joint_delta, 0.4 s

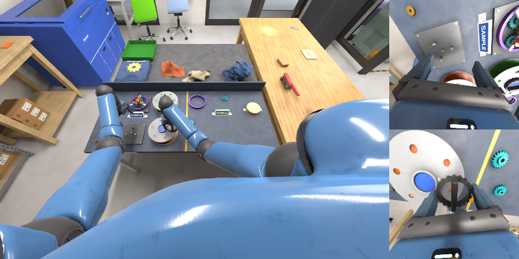R joints -24 27 74 0 -101 -160, 554 2 107, 0 0 -100, 8 -100 0, 81. L joints 6 44 53 0 -96 -137, 675 279 148, 0 0 -100, 75 -66 0, 94. Torso joints 785. Base. Camera 94 -13 852, 46 -14 -88, -29 -96 0

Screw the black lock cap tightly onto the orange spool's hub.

R503494511502496497489 L496495514498492503500 B520570500
